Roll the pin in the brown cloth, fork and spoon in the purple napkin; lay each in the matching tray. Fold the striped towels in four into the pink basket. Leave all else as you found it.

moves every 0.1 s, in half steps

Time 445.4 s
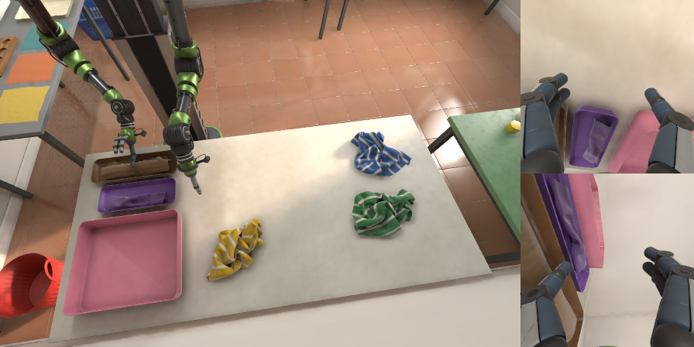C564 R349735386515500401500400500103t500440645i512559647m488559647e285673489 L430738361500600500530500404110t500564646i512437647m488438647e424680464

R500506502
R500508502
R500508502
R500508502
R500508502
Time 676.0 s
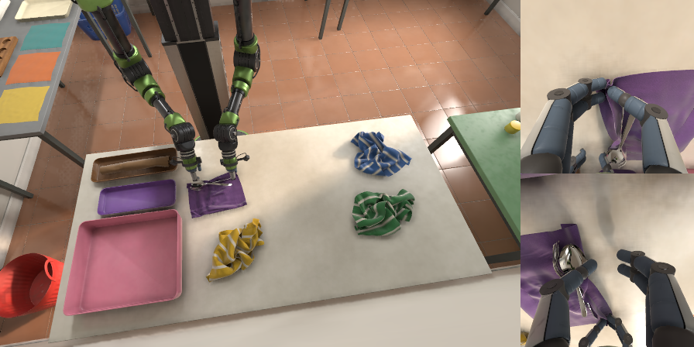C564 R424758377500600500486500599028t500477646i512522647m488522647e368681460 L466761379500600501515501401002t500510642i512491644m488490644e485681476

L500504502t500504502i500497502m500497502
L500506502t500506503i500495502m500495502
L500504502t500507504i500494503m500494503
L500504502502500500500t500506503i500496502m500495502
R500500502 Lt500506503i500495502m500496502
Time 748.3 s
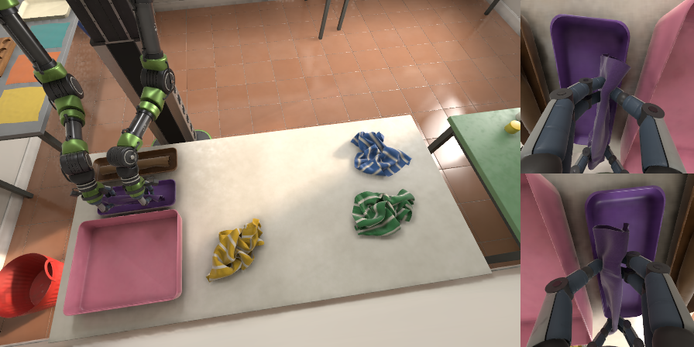C564 R343743336500600503485497599010t500486644i512515646m488512645e306678431 L381743342500600503515503401002t500508644i512490646m488489646e398677442

R498522504 L498524504
hold
L500502502
R500498502
hold
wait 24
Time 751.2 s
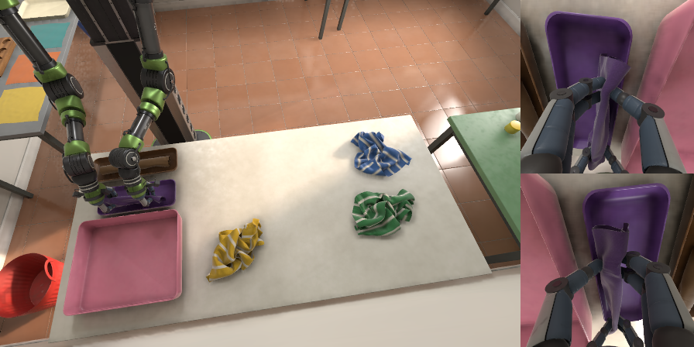C564 R342745336500600503485497599010t500486644i512515646m488512645e306678431 L381745342500600503515503401002t500508644i512490646m488489646e398677442

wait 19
R500502504 L500502504
R499506506500500502500 L500506506
R499512510 L499512510
R497516514 L499516512
R497520516 L499520516
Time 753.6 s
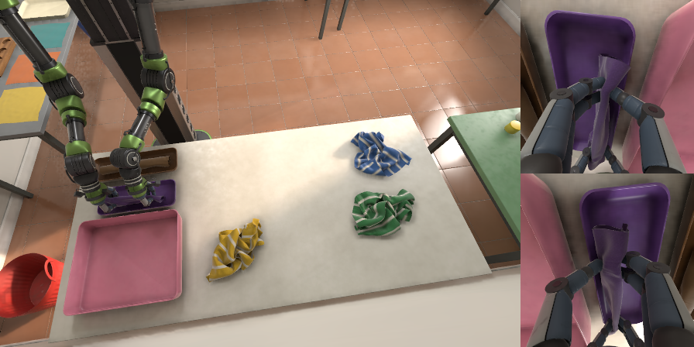C564 R342747337499600503485497599010t500486644i512515646m488512645e306678432 L380747343500600503515503401002t500508644i512490646m488489646e398677442

R498520520500500500500 L497520518
R498520520 L498520520
R498520522 L498520520
R498520522502500500500 L498520522502502500500
R496518522504500500500 L498518522504502502500
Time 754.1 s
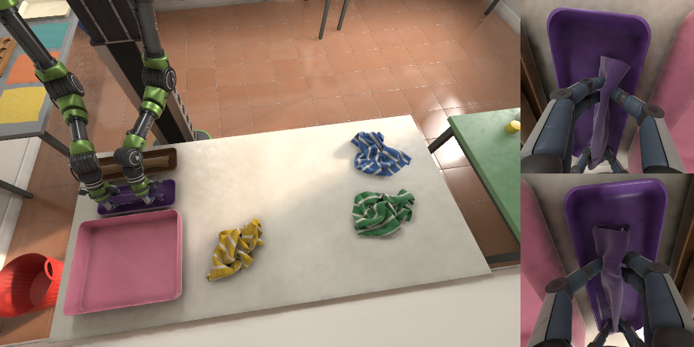C564 R342751341499600504486496599010t500486644i512515646m488512645e305679434 L380751347500600503515503401002t500508644i512490646m488489646e398678445

R496516522504500502500 L496518522506500501500
R496516524506500501500 L496516524506500501500
R496516528508500501500 L496516526508500501500
R496514530510498501500 L496514528510500501500
R496512526512498501500 L496512526512500501500
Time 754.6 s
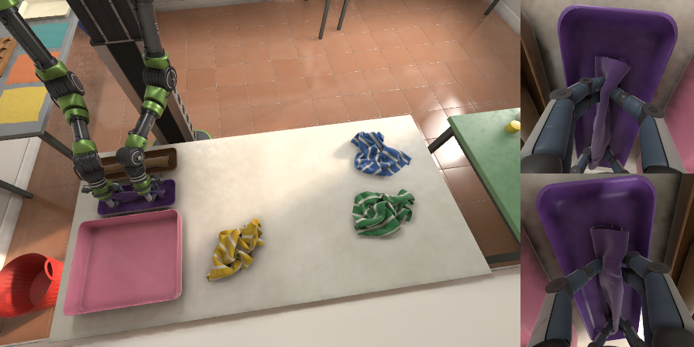C564 R341755346498600508486492599010t500486644i512515646m488512645e304679436 L379755351499600508514508401002t500508644i512490646m488489646e398678446

R496510522514500503500 L498510522514500503500
R497510514518500503500 L497510514518500503500
R499508508520500502500 L499510508520500502500
R500506502520500502500 L500510502520500502500
R500506498520500502500 L502508498520500502500
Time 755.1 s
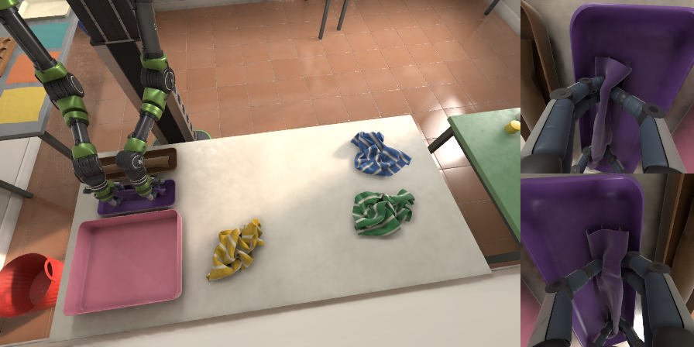C564 R340757350497598521486479597010t500486644i512515646m488512645e306678431 L379757355497598521514521403002t500509644i512489647m488489646e397677442

R501504494516500503500 L504508496516500503500t500490496
R501502492512498501500 L503506494512500503500
R501500494506498501500
hold
hold
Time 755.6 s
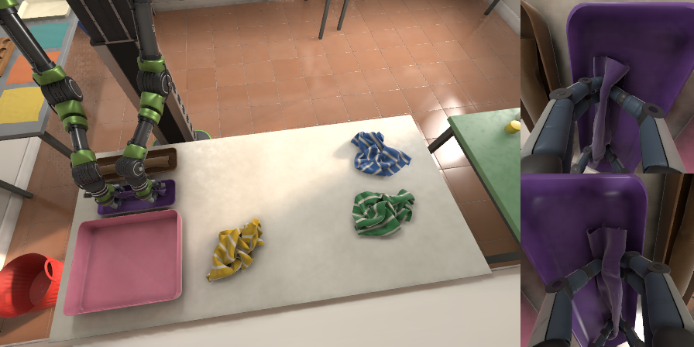C564 R341758348495595529486470595010t500486644i512515646m488512645e308676425 L379758354495596529513529405003t500509644i512489647m488489646e397674435

hold
hold
hold
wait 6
L500498502
hold
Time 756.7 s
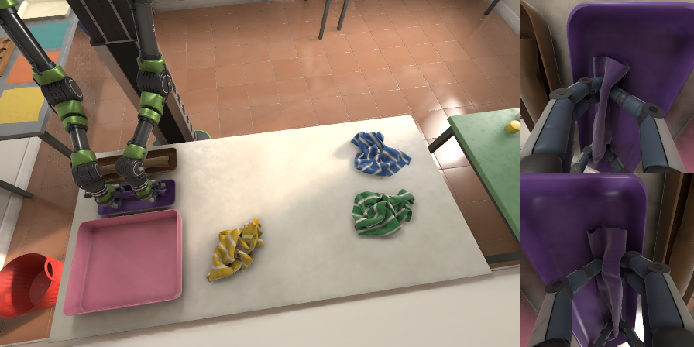C564 R341758348495595529486470594010t500486644i512515646m488512645e308676425 L379758354495596529513529405003t500508644i512489647m488489646e397674435

hold
hold
L500498502
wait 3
R498500500 L500504502
R498500500498500498500t500506498i500494498m500498499 L502506500498498498500t500494498i500508497m500507498
R498500498496500498500t500499500i500499500m500503501 Lt500501500i500502498m500501499
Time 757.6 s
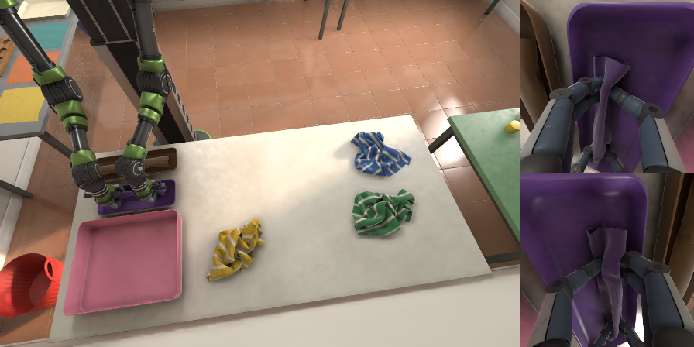C564 R341758348495596529486470595010t500486644i512515646m488512645e308676425 L379758354496596529514529405003t500509644i512489647m488489646e397674435

R500500498496500498500t500493502i500505501m500508502 L502504500496500498500t500507502i500496500m500496501
R500498496494500499500t500492502i500506501m500509502 L502504500496500498500t500509502i500495500m500495501
R500498496494500499500t500491501 L502502498494500499500t500509502i500494501m500494501
R500500496492500497500t500489501i500505500m500505500 L500500496492500499500t500507500i500495500m500495500
R502500496490500497500t500490501 L500500496490500499500t500506501
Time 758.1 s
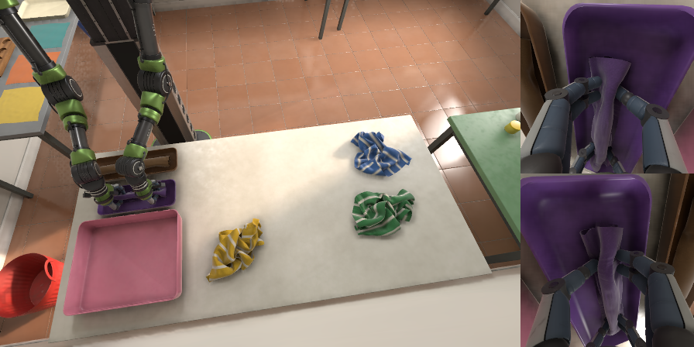C564 R341758347497597525486475596024t500480645i512521647m488521647e307677427 L379758353497597525514526404015t500516645i512484647m488483647e397675437

R502500496488500499500t500489501i500504500m500504500 L500500496488500499500t500508501i500496500m500497500
R502500496488500499500t500488501i500504500m500505500 L502500496488500497500t500509501i500496500m500496500
R502502496488500499500t500489501 L502500496488500497500t500510500i500496500m500496500
R502502496488500499500t500490501i500504500m500505500 L502500496488500499500t500509500i500496500m500496500
R502502496490500499500t500492501m500503500 L502502498490500499500t500508500m500497500
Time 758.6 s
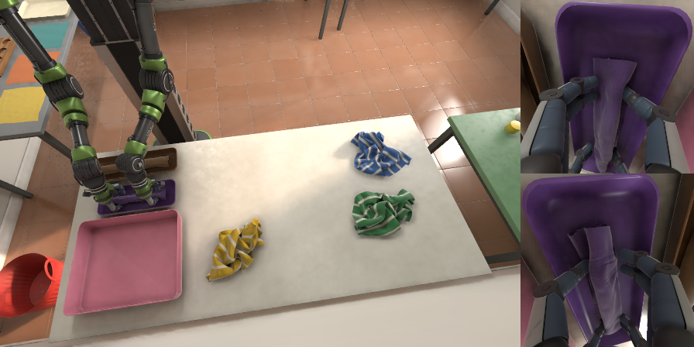C564 R341758346498599517486483598040t500469645i512526647m488526647e306678430 L379758351498599517515517403030t500525645i512478647m488478647e397676440

R500502498490500499500t500492501i500504500m500504500 L500500498490500499500t500508500i500496500m500496500
R500502498492500499500 L500500498492500499500
R500502500492500499500t500494500i500504500m500504500 L500500498492500499500t500507501i500495500m500495500
R502502498492500499500 L500500498492500499500
R502500500492500499500t500497500 L500500498492500499500t500503501
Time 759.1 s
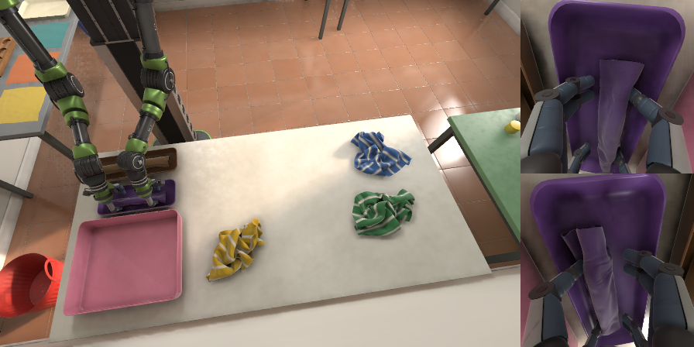C564 R341758345499599511486489598051t500463646i512530647m488531647e305679433 L380758351499599511515511402042t500533645i512474647m488474647e398677443

R502500500t500499500 Lt500501501i500499500
Rt500501500 Lt500499500
Rt500502500 Lt500498500
Rt500504500 Lt500498500
Rt500504500 Lt500497500
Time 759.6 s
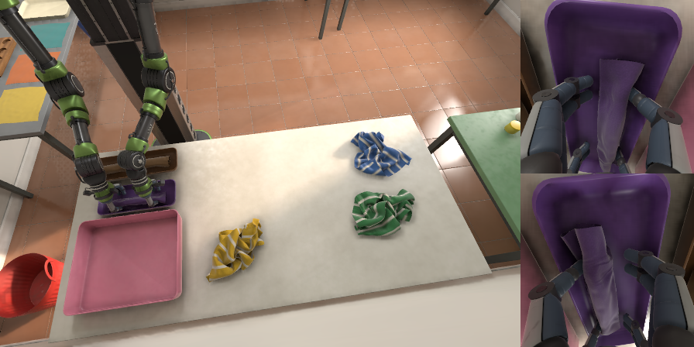C564 R341758344499600508486492599051t500463646i512532647m488532647e305679434 L380758350499600508515508401044t500533646i512472647m488472647e398677444

Rt500505500 Lt500497500
Rt500504500 Lt500497500
Lt500497500
Rt500501500
hold
Rt500499500i500501500m500501500 Lt500500499i500499500m500499500
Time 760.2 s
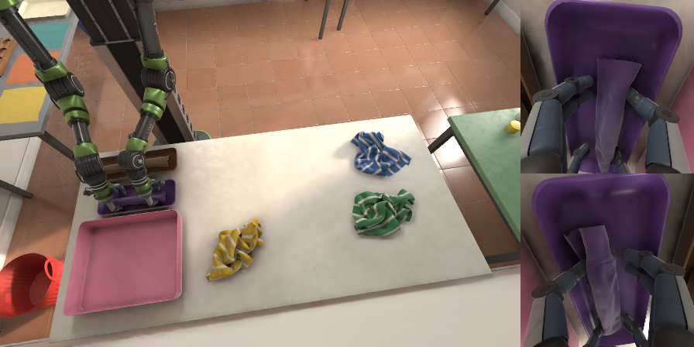C564 R341758344499600508486492599048t500467646i512532647m488532647e305679434 L380758350499600508515508401040t500529646i512472647m488472647e398677444

L500498502498500500500t500501500
R500498500498498500500t500498500i500502500m500502500 L500498500t500502500i500498500m500498500
R500498498496498500500t500498500i500503500m500502500 L502498498496500500500t500503500i500497500m500497500
R500496496494498499500t500498500m500502500 L502496496494500500500i500498500m500498500
R501494494494500499500t500496500i500503500m500503500 L501494494492500499500t500505500i500496500m500496500
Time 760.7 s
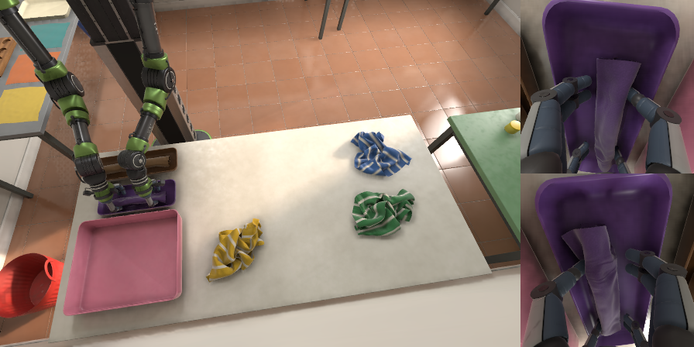C564 R341758344499600506485494599051t500465646i512534647m488534647e305679434 L380758350499600506515506401045t500531645i512470647m488469647e398678444

R501492494492500499500t500497500 L501492494492500499500t500502500i500498500m500498500
R502484496492500499500t500496500i500503500m500504500 L501484494492500499500t500505500i500495500m500495500
R500474496492500499500 L501474494492500499500
R500466498i500502500m500502500 L500466496
R498464500 L500462498496500500500
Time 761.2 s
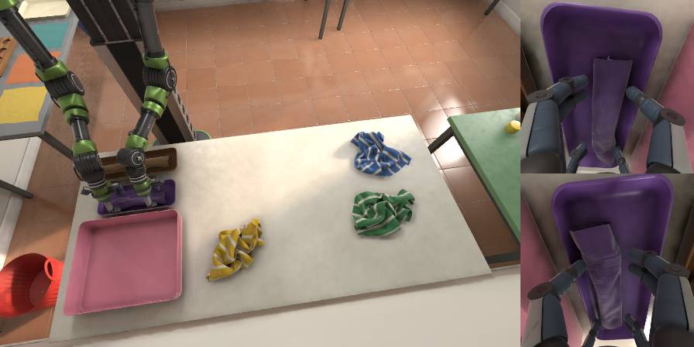C564 R341754342500600501485499599059t500461646i512537647m488538647e304679436 L380754348500600501515501401055t500536645i512465647m488465647e398678447

R498462500498500500500 L502460500
R496458500 L504460502
R494456500 L506458503
R494454500 L506454505
R492452501 L508452505
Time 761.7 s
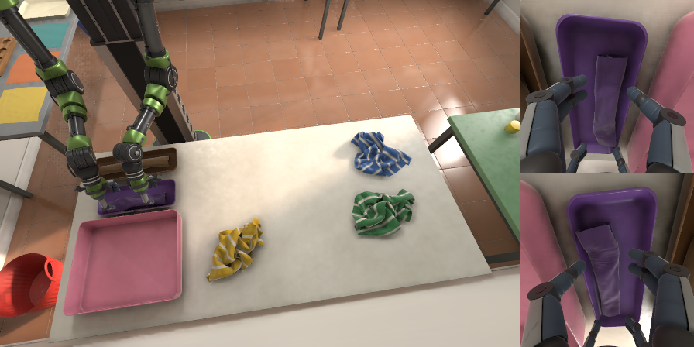C564 R341746342500600500485500599060t500461646i512537647m488538647e303680438 L381746348500600500515500401055t500537645i512464647m488464647e399679449

R492452501 L508452505
R492458501 L508458505
R492468501 L506466505
R494478500 L504478504
hold
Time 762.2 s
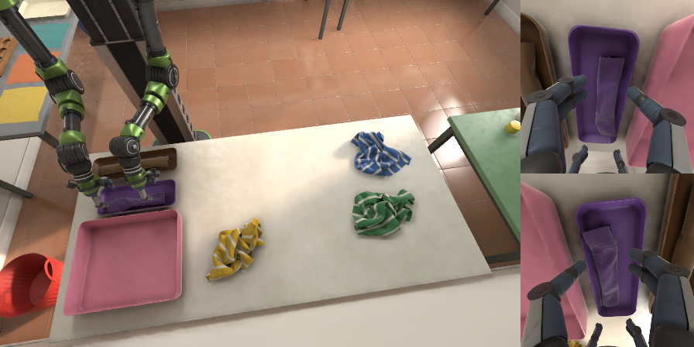C564 R339738342500600500485500599060t500461646i512537647m488538647e302680439 L382738349500600500515500401055t500537645i512464647m488464647e400679450

hold
R500498502
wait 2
R499486506500504500500 L502486506500496500500
R495470512500512500500 L505470512500488500500
R490444519500522500500 L512444521500478500500
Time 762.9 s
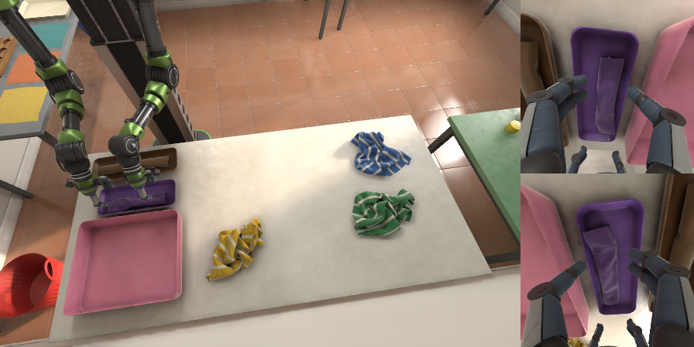C564 R339736342500600500487500599060t500461646i512537647m488538647e302680439 L383736349500600500517500401055t500537645i512464647m488464647e400679451

R486424525500530500500 L516424529500470498500
R482416530500536500500 L519414535500466498500
R481420532500538500500 L521418538500462500500
R479436532500540500500 L525436538500460500500
R476452530500540502500 L527454538500460500500
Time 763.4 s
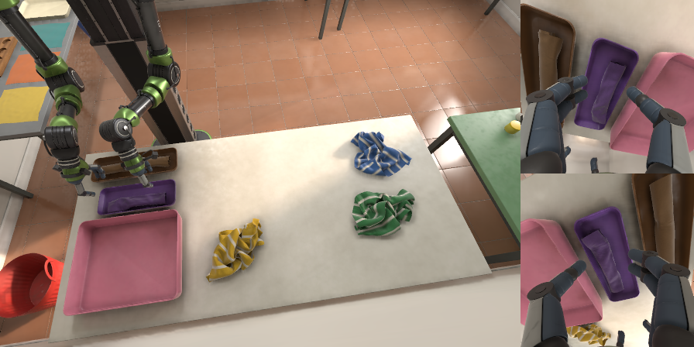C564 R335720348501600500512500599060t500461646i512538647m488538647e301681443 L387720356500600499541500409055t500537645i512464647m488464647e400680455

R474468530502542502500 L529468538500460500500
R474478530502540502500t500501500 L529478540502460500500
R472484530500540500500 L531482540502460498500
R472484530500540500500i500499500m500499500 L531484540500460498500
R470486531500542500500 L533486539500460498500
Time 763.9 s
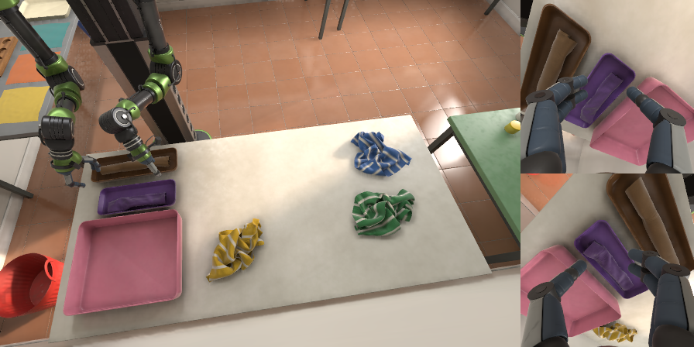C564 R329715354500600500541500591059t500461646i512537647m488538647e300681446 L393715363500600500566500424055t500537645i512464647m488464647e401681458

R470486531500542500500t500501500 L533488539500458500500t500499500i500501500m500501500
R468488531500540502500 L535490539500458500500
R466490531500540502500 L537488539500460500500
R466490529500540502500t500504500i500497500m500497500 L538490541502460500500
R464492529500540500500t500502500i500498500m500498500 L540490541502460500500t500499500i500501500m500501500
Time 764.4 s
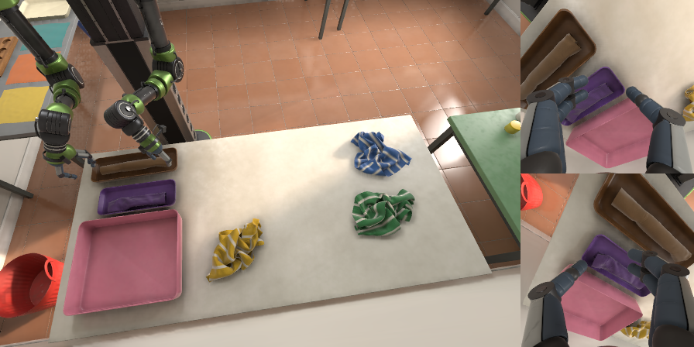C564 R323713360500600500564500577058t500462646i512537647m488537647e298681448 L400713371500600499583500445054t500536645i512465647m488465647e403681462

R464492529502540500500t500504500i500497500m500497500 L540492541502458500500
R462494529502542500500t500501500i500499500m500499500 L541494541500460500500
R460494527500542500500m500499500 L542496543500460500500m500501500
R460496527500540500500t500501500i500499500 L544496543500460498500
R460496527500538500500t500501500m500499500 L543496541500460498500t500496499i500503499m500503499
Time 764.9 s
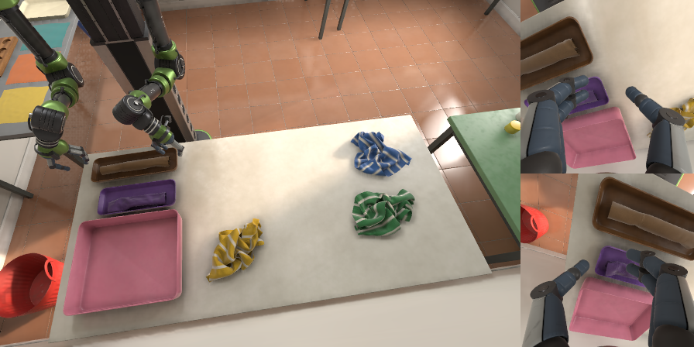C564 R315712366501600500586500552052t500465646i512535647m488535647e297682451 L410712380500600499597500475053t500535645i512466647m488466647e404682466

R462496525500536502500 L541496539500462500500t500499500i500501500m500501500
R468498521500530502500i500499500m500498500 L535498531500470500500
R475498516500524502500 L528498524502478500500
R485500511m500499500 L515500515502486500500
hold
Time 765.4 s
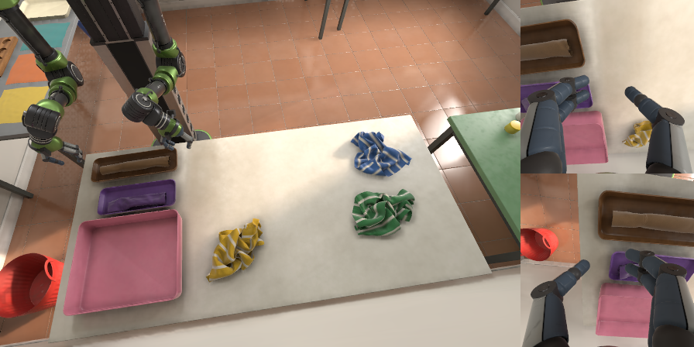C564 R308711370500600500594500533050t500466646i512534647m488533647e296682453 L417711386500600500600500496051t500534645i512466647m488467647e404682469

hold
R500498502 L500498502
hold
hold
B501502500
B504508500
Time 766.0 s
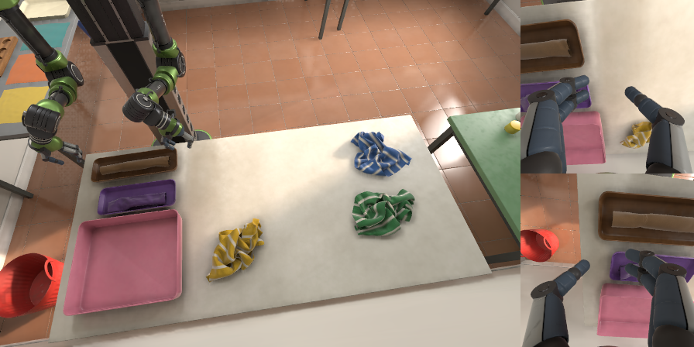C564 R309711370500600500595500532050t500466646i512534647m488533647e296682453 L417711386500600500600500497051t500534645i512466647m488467647e405682468

B508516500
B512525500
B515533500
B519540499
B522546499
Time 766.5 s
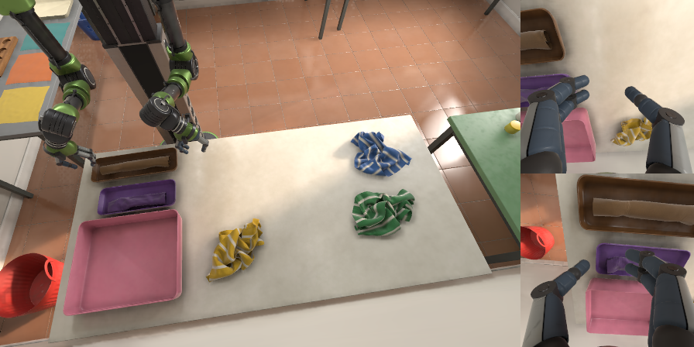C564 R326711364500600500595500532050t500466646i512533647m488533647e312682448 L435711380500600500600500497051t500534645i512466647m488467647e420682464

B525552500
B527556500
B529559499
B529561499
B530563500
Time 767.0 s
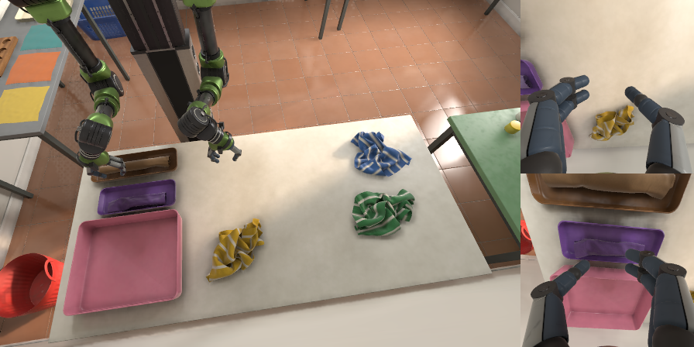C564 R359711354500600500595500532050t500466646i512533647m488533647e344682438 L468711370500600500600500496051t500534645i512466647m488467647e452682453

B530563500
B530561499
B528558499
B526555500
B524551500
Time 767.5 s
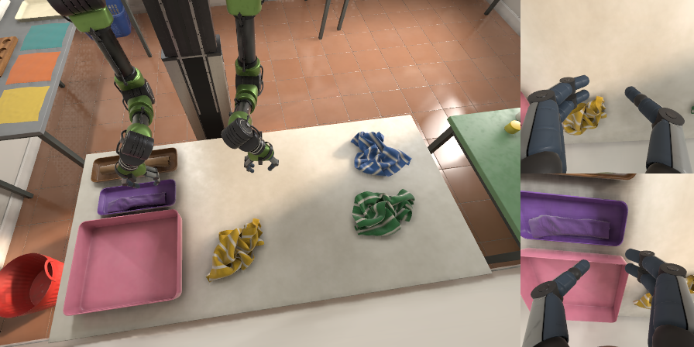C564 R393711343499600500595501532050t500466646i512533647m488533647e378682427 L502711359500600500600500496051t500534645i512466647m488467647e486682443

B522545499
B518538499
B514531500
R494500503500500498500 B511523500
B508514500
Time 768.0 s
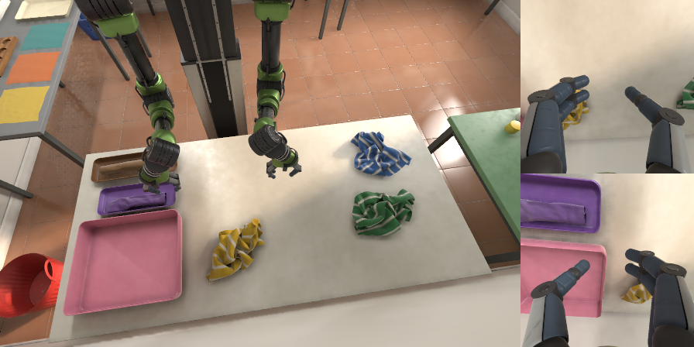C564 R412711338499600500595501532050t500466646i512533647m488533647e398682421 L520711353500600500600500496051t500534645i512466647m488467647e507682436

B503506500
hold
hold
hold
hold
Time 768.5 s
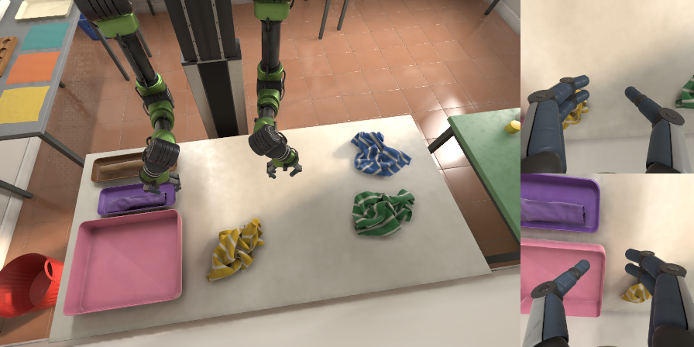C564 R411711338500600500595500532050t500466646i512533647m488533647e400682421 L520711353500600500600500496051t500534645i512466647m488467647e508682436

hold
hold
hold
hold
hold
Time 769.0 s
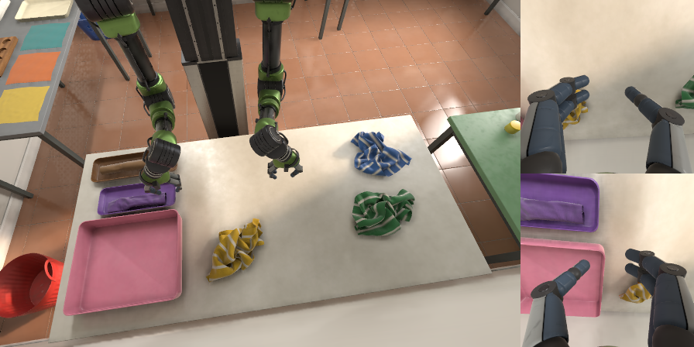C564 R412711337500600500595500532050t500466646i512533647m488533647e400682420 L521711353500600500600500496051t500534645i512466647m488467647e509682436

E506497
E525487
E547477
E555473
E543479
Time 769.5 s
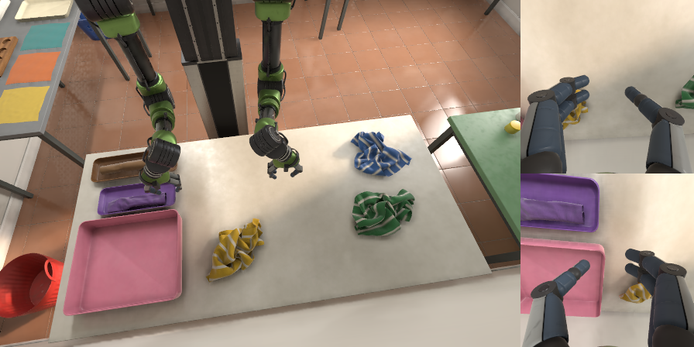C564 R412711337500600500595500532050t500466646i512533647m488533647e400682420 L521711353500600500600500496051t500534645i512466647m488467647e509682436

hold
hold
hold
hold
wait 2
L491504493500498500500t500501500i500499500m500499500
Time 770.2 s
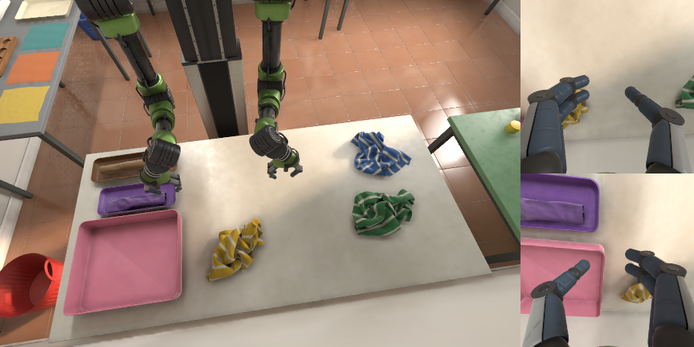C564 R412711338500600500595500532050t500466646i512533647m488533647e400682420 L521711353500600500600500496051t500534645i512466647m488467647e509682436

L481510481500496500500t500504500i500497500m500496500
L465520465500494500500
L452528453500492500500t500504500i500496500m500496500
L442534443500490500500t500504500i500495500m500496500
L436536438500490500500t500504500m500496500
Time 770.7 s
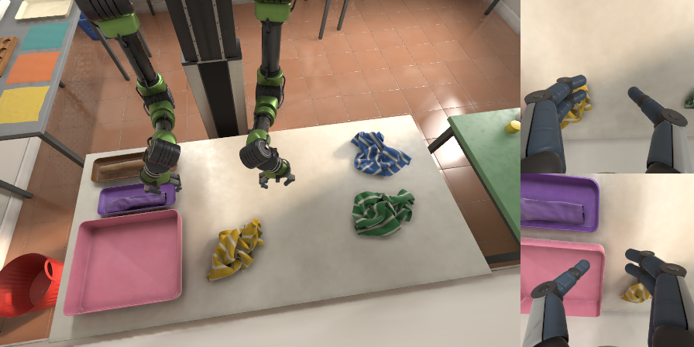C564 R412711337500600500595500532050t500466646i512533647m488533647e400682420 L512717344500600501600500502061t500540645i512462647m488462647e507681428

L433536436498490500500t500506500i500494500m500494500
L433536434498488500500t500504500i500496500m500496500
L433536434498488502500t500506500i500494500m500494500
L435536436500488502500t500503500i500496500m500496500
L436536438500490502500t500506500i500494500m500494500
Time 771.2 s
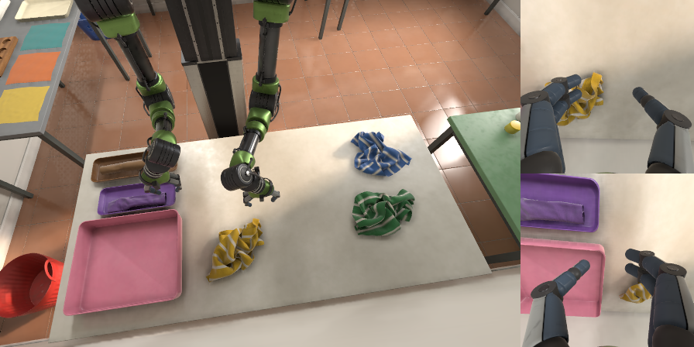C564 R412711338500600500595500532050t500466646i512533647m488533647e400682420 L498725330500600500600500510074t500546645i512455647m488455647e502678413

L440534441500490500500t500504500i500496500m500496500
L451528450498492500500t500505500i500495500m500495500
L463520464498494500500
L479512481
hold
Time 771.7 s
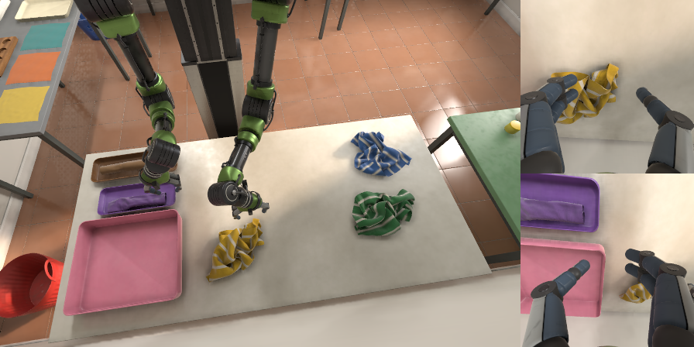C564 R412711337500600500595500532050t500466646i512533647m488533647e400682421 L489730321501600500599499515084t500551645i512450647m488450647e497673401

hold
L502498502
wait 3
L502502502t500499500
L504506503t500496500i500503500m500502500
L506514503m500503500
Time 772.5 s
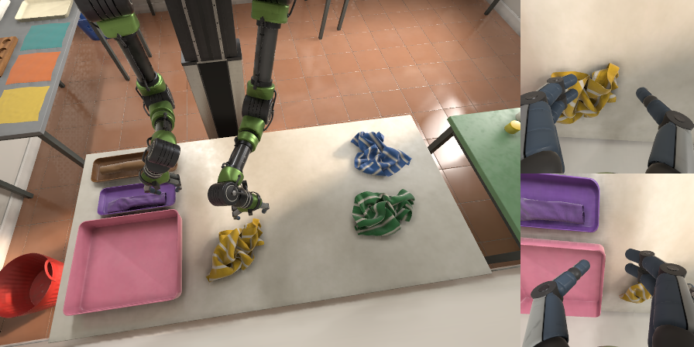C564 R412711337500600500595500532050t500466646i512533647m488533647e400682421 L489730321500600500599500515084t500551645i512450647m488450647e497673401

L508520501500498502500t500495500i500504500m500504500
L510526501t500495500i500505500m500504500
L510530501t500495500m500504500
L510534501500500500500t500495500i500505500m500505500
L508538501t500495500i500505500m500508500
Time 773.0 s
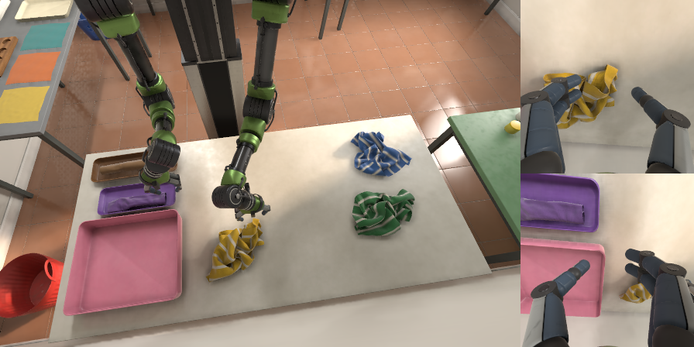C564 R412711337500600500595500532050t500466646i512533647m488533647e400682421 L491736321500600500599500515071t500543645i512456647m488455647e498673401

L508540501t500495500i500505500m500505500
L506542501t500495500i500505500m500505500
L506542503t500495500i500505500m500505500
L506544503t500495500i500505500m500505500
L506546503t500495500i500505500m500505500
